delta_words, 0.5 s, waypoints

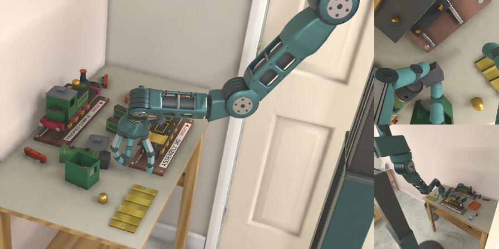R -59 962 1338, -10 99 -2, 3 -2 -100, 61, tips 0 -20 153, 66 38 152, -17 10 154. Base. Camera 1013, 7 52 85, 99 -12 0

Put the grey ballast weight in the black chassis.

R left 9 up 40 away 45 tipnear 7 cw 38 tipleft 16 close 15t500511495i500500500m514492493 B500500500
